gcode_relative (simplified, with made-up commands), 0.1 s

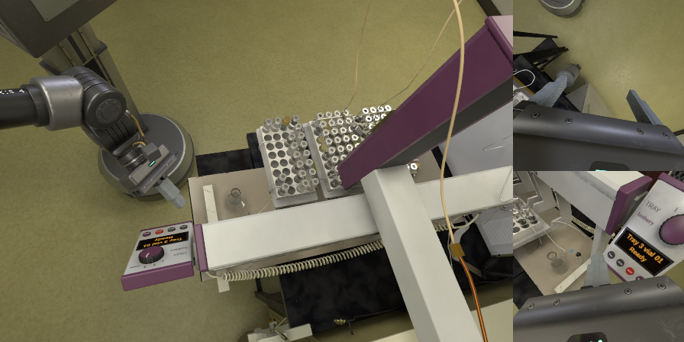R 627 -261 1163, 81 -13 -57, 9 -94 34, 0. L 497 538 1288, 0 0 -100, 0 100 0, 110. Camera 794 -339 1769, -10 37 -92, 83 54 12

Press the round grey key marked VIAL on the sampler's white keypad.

G4 P0
